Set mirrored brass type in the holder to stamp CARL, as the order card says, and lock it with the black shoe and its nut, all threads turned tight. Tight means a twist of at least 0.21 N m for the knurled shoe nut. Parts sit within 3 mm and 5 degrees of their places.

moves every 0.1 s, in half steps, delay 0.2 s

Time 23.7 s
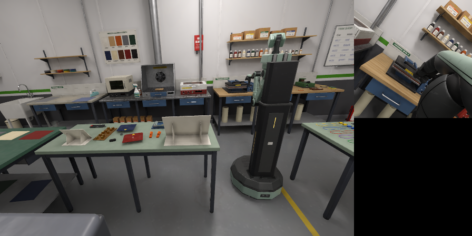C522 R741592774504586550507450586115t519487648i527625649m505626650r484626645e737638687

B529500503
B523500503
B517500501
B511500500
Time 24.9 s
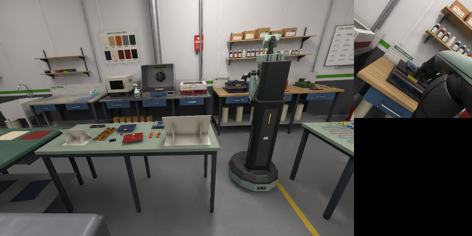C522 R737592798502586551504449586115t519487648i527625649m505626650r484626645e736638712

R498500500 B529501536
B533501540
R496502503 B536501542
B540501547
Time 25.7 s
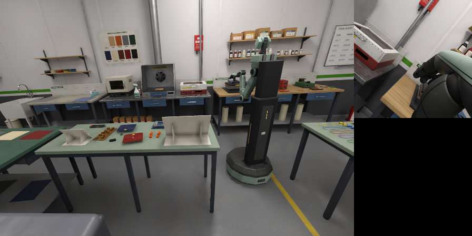C522 R701592824491586550485449585115t519487648i527625649m505626650r484626645e719638740

B553503561
R498500500 B555504564
B557504566
B558504565
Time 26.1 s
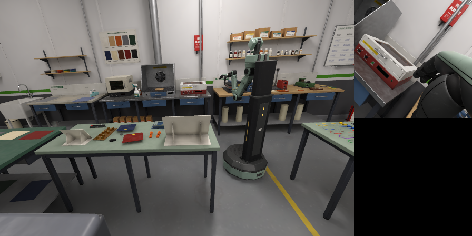C522 R668592838482586547469450581115t519487648i527625649m505626650r484626645e701638759

B559504566
B560504568
B561504568
B561504569
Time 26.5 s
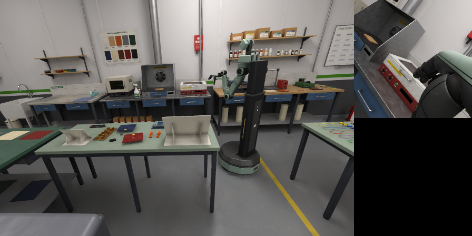C522 R627592847473586542453450573115t519487648i527625649m505626650r484626645e676638776

B561505569
B560505568
B559504566
B558504564
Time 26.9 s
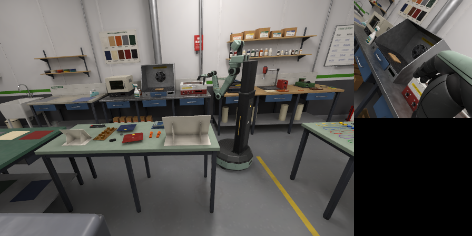C522 R584592847464586535439450561115t519487648i527625649m505626650r484626645e647638788

B557504564
B556504562
B554504560
B552504558
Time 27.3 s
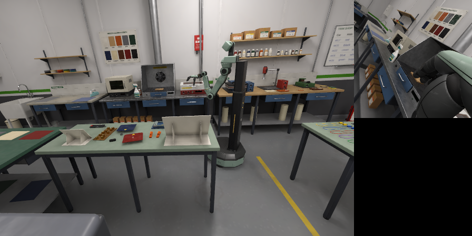C522 R544592838458586527427450547115t519487648i527625649m505626650r484626645e618638794

B549503555
B546503551
B544503549
B541503545
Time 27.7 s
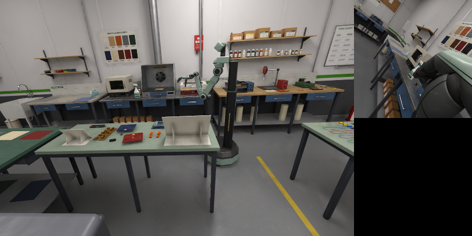C522 R509592823453586519420450532115t519487648i527625649m505626650r484626645e591638794

B538502541
B534502536
R503498501 B530502533
B527502528
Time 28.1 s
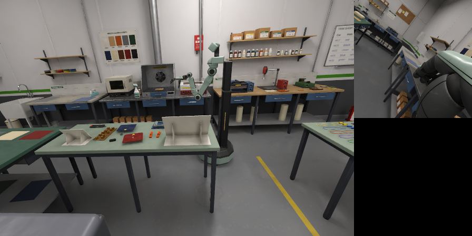C522 R484592807451586512416450520115t519487648i527625649m505626650r484626645e569638790

B523501522
B519501516
R503498503 B515501514
R503498503 B511501510
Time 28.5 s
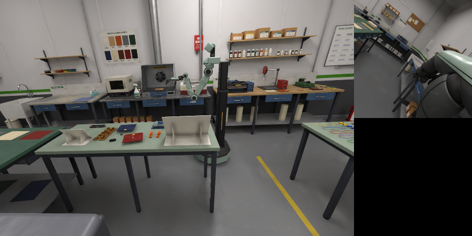C522 R470592794450586507414450512115t519487648i527625649m505626650r484626645e556638785

B506501506
hold
hold
hold
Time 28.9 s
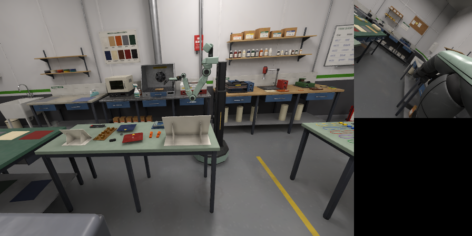C522 R464592790450586505414450509115t519487648i527625649m505626650r484626645e550638784

hold
hold
hold
hold
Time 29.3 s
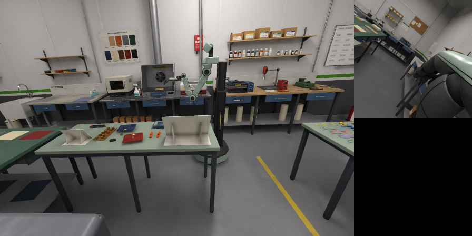C522 R464592790450586505414449509115t519487648i527625649m505626650r484626645e550638784

hold
B500500500 E502500
E518500
E546500
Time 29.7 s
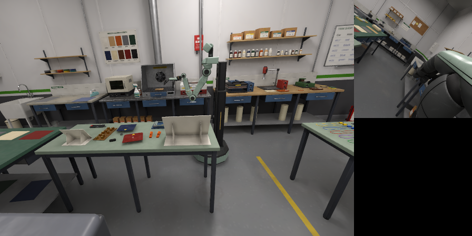C522 R464592790450586505414449509115t519487648i527625649m505626650r484626645e550638784

E580500
E609500
E626500
E628500
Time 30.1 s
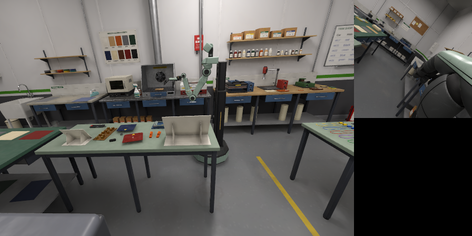C522 R464592790450586505414450509115t519487648i527625649m505626650r484626645e550638784

E613500
E584500
E549500
hold
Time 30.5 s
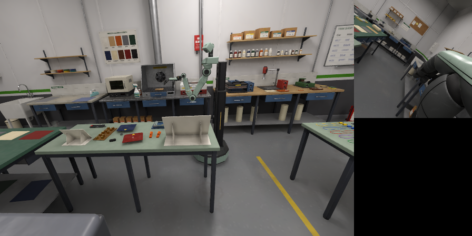C522 R464592790450586505414450509115t519487648i527625649m505626650r484626645e550638784

hold
hold
hold
hold
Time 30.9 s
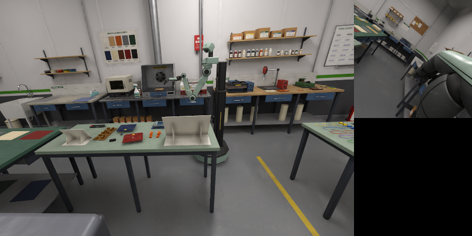C522 R464592790450586505414449509115t519487648i527625649m505626650r484626645e550638784

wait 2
B502500500
B506500501
B510500501
B513500500
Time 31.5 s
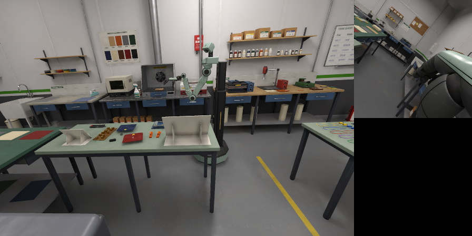C522 R464592789450586505414449508115t519487648i527625649m505626650r484626645e550638784

B517500499
B520500499
B523500500
B527500501
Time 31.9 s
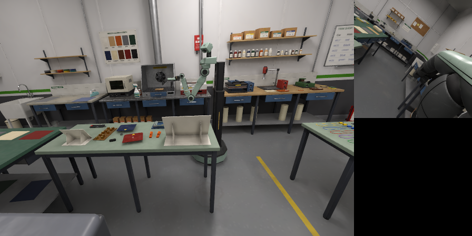C522 R457592788450586504414449507115t519487648i527625649m505626650r484626645e544638784

B530500500
B533500500
B537499501
B540499502
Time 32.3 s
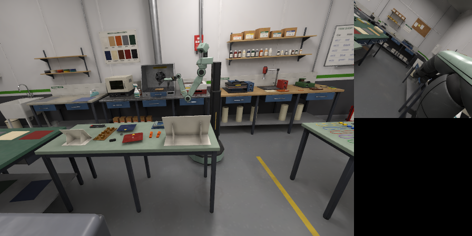C522 R445592787450586504414449506115t519487648i527625649m505626650r484626645e532638784

B542500505
B545500506
B547499505
B550499505
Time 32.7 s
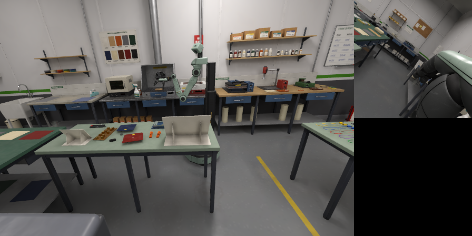C522 R426592786450586503414449505115t519487648i527625649m505626650r484626645e515638784

B552500508
B555500510
B557500508
B559500508
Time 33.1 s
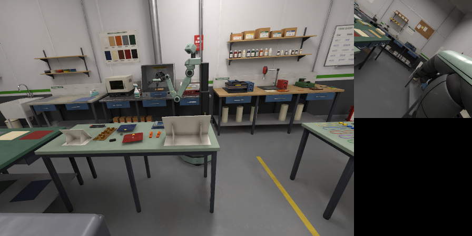C522 R404592784450586502414449503115t519487648i527625649m505626650r484626645e493638784

B560500510
B561500510
B562500510
B564500510
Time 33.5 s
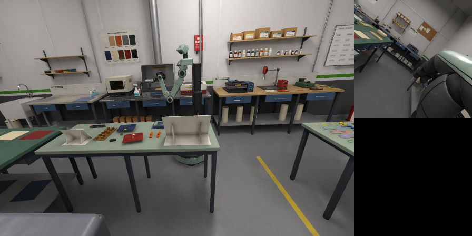C522 R377592781449586501414449501115t519487648i527625649m505626650r484626645e467638783

B565500511
B566500511
B567500511
B567501511
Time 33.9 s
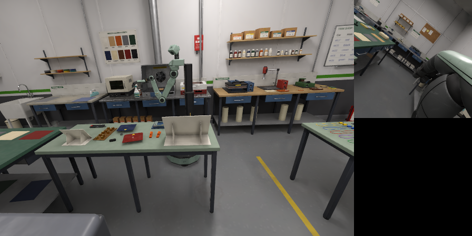C522 R348592777450586499414449499115t519487648i527625649m505626650r484626645e438638781

B567501511
B567500508
B566500508
B566501511
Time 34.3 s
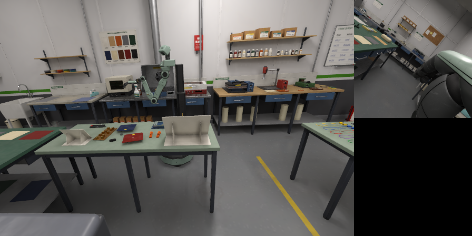C522 R319592771450586498414450496115t519487648i527625649m505626650r484626645e408638778

B565501511
B565500508
B564500508
B563501510
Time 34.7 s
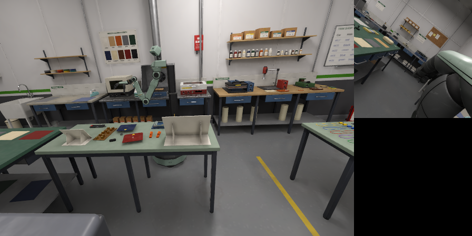C522 R290592765450586496414450493115t519487648i527625649m505626650r484626645e379638775

B561501510
B559501508
B558500508
B557500507
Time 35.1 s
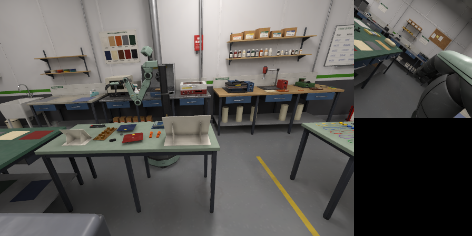C522 R262592758450586495414450491115t519487648i527625649m505626650r484626645e351638770

B554501508
B551501508
B549500506
B547500505
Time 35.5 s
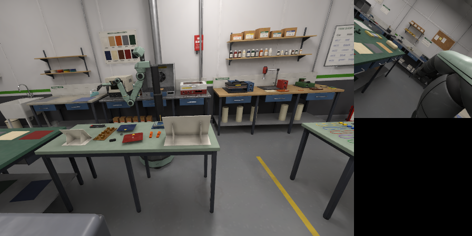C522 R238592751450586493414450489115t519487648i527625649m505626650r484626645e326638766

B545500507
B542500507
B539500506
B535500506
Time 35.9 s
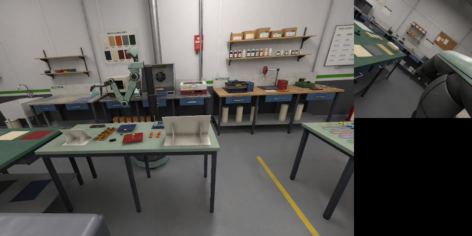C522 R218592746450586493415450487115t519487648i527625649m505626650r484626645e305638762

B532500505
B529500505
B526500504
B523500503
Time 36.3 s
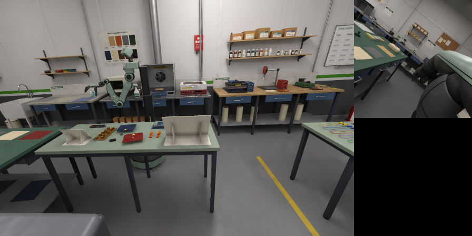C522 R203592741450586492415450486115t519487648i527625649m505626650r484626645e290638758

B520500503
B516500503
B512500502
B508500501
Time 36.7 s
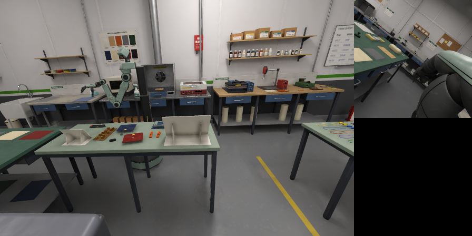C522 R194592737450586491415450485115t519487648i527625649m505626650r484626645e279638756

B505500500
hold
hold
hold
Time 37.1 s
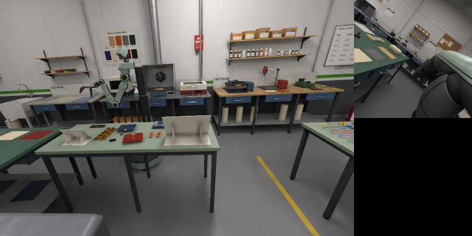C522 R191592736450586491415450485115t519487648i527625649m505626650r484626645e275638755

Ri499500500m500497500
Ri497500500m500477497r500485501
Ri495500500m501444479r500454492
Ri494500499m502435451r502428461
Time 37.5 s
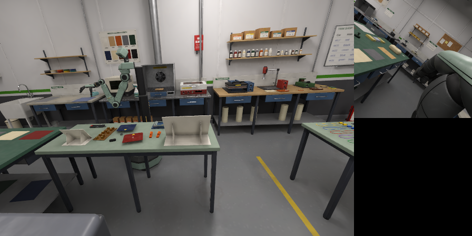C522 R191592737450586491415449485115t519487648i527625649m505623650r484626646e275638755

Rm502456447r503441442
Rm502484464r503472450
Rr501495475
Rm500499495r500499491
